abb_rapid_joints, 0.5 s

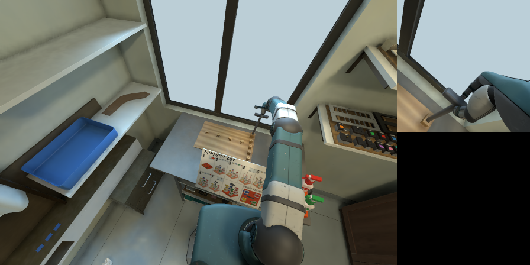R joints 10 76 43 24 0, 832 -116 269, 0 0 -100, 99 -17 0, 7, tips 15 30 124, 16 60 125, 6 43 72. Torso joints 843. Base. Camera 14 187 1028, 60 11 -79, 19 -98 0
MoveAbsJ [9.7,75.6,43.2,24.3,-0.1], vmax, fine, tool0;
g_MoveTo 7.0;
Set_thumb [15.3,29.9,124.2];
Set_index [15.5,60.4,125.1];
Set_middle [6.4,43.5,71.7];
Set_torso [843.4];
Set_base [0.0,0.0,0.0];

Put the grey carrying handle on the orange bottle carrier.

MoveAbsJ [8.7,74.8,45.2,21.0,-19.6], vmax, fine, tool0;
g_MoveTo 0.0;
Set_thumb [16.3,40.9,121.2];
Set_index [17.5,51.4,122.1];
Set_middle [6.5,43.6,67.2];
Set_base [0.1,0.0,0.0];
